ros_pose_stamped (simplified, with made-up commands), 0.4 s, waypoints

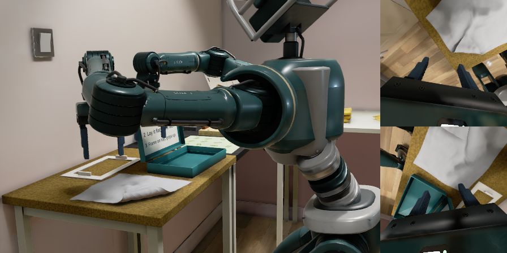R 419 74 138, 0 0 -100, 65 76 0, 70. L 391 309 141, 0 0 -100, -65 -76 0, 71. Base. Camera -261 1043 363, 48 -86 -17, -87 -49 -3
right_pose: {position: {x: 0.4193, y: 0.0739, z: 0.1380}, orientation: {x: -0.346, y: -0.938, z: 0.002, w: 0.001}}
right_gripper: {position: 0.0698}
left_pose: {position: {x: 0.3912, y: 0.3091, z: 0.1411}, orientation: {x: 0.937, y: -0.349, z: 0.002, w: 0.001}}
left_gripper: {position: 0.0706}
base: {forward: 0.0000, left: 0.0000, turn_left: 0.000}

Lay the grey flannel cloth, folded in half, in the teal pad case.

right_pose: {position: {x: 0.4167, y: 0.0661, z: 0.1335}, orientation: {x: -0.397, y: -0.918, z: 0.002, w: 0.001}}
right_gripper: {position: 0.0549}
left_pose: {position: {x: 0.3906, y: 0.2955, z: 0.1283}, orientation: {x: 0.917, y: -0.398, z: 0.003, w: 0.001}}
left_gripper: {position: 0.0274}
base: {forward: 0.0002, left: 0.0001, turn_left: 0.000}
